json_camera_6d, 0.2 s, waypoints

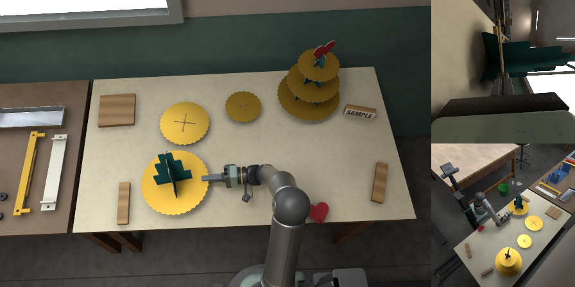R -39 130 1336, -99 8 7, -10 -44 -89, 2. Base. Camera 1314, -3 -44 -90
{"arm": {"position": [-0.039, 0.130, 1.336], "rotation": [0.043, 0.895, -0.444, -0.097, -0.438, -0.894], "gripper": 0.002}, "base": [0.000, 0.000, 0.000]}

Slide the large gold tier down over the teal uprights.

{"arm": {"position": [-0.039, 0.130, 1.336], "rotation": [0.042, 0.895, -0.444, -0.095, -0.438, -0.894], "gripper": 0.038}, "base": [0.000, 0.000, 0.000]}
